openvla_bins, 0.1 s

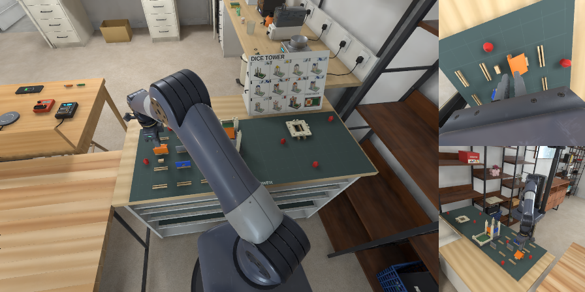R -266 -15 826, 1 61 80, -13 -79 60, 13. Base. Camera 747, 0 -60 -80

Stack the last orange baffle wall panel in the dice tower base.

128 128 128 128 128 128 30 128 128 128
